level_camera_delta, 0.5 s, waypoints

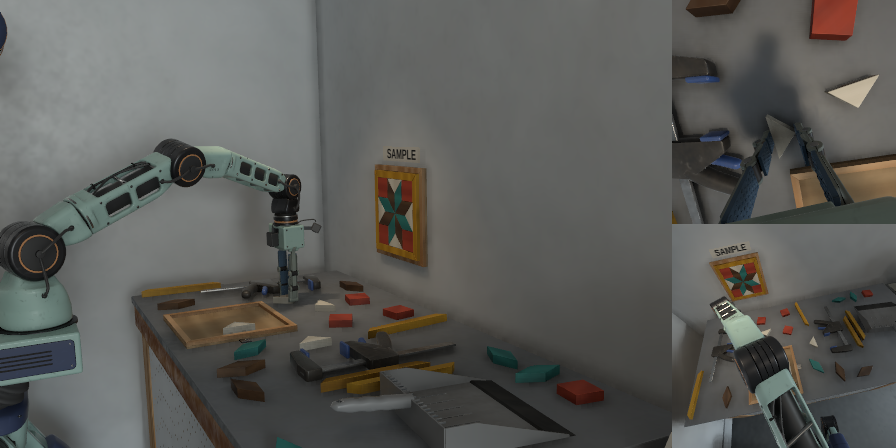R -140 442 1819, 0 100 1, 50 1 -87, 37. Base. Camera 472, 0 14 99, 100 3 0

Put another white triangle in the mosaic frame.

R455468466500503500491 B500500500
